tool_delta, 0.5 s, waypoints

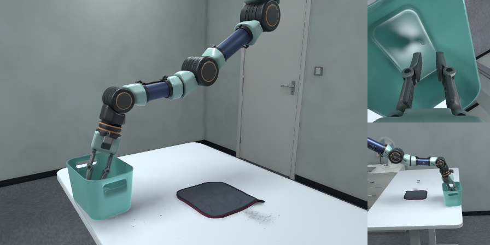R -247 339 746, -28 94 -22, -92 -32 -23, 24. Base. Camera 420, 0 23 97, 100 0 0

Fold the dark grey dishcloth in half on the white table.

R515490422504499497500 B500500500
